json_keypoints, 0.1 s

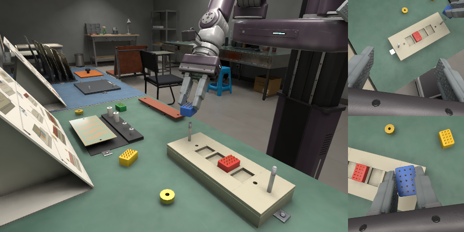R 461 133 148, 47 40 -79, 65 -76 0, 29. L 301 379 352, 53 -23 -82, -40 -92 -1, 94. Base. Camera 678 585 324, -33 -86 -39, -93 36 2
{"right": {"points": [405.0, 85.6, 243.0, 445.5, 151.9, 148.3, 476.8, 114.8, 148.2]}, "left": {"points": [237.4, 406.3, 449.5, 278.3, 326.8, 351.3, 324.0, 431.2, 351.9]}, "base": [0.0, 0.0, 0.000]}

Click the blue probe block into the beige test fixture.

{"right": {"points": [389.4, 115.7, 243.6, 442.0, 170.9, 148.9, 462.5, 137.1, 148.8]}, "left": {"points": [237.4, 406.2, 449.4, 278.4, 326.6, 351.3, 324.1, 431.1, 351.9]}}
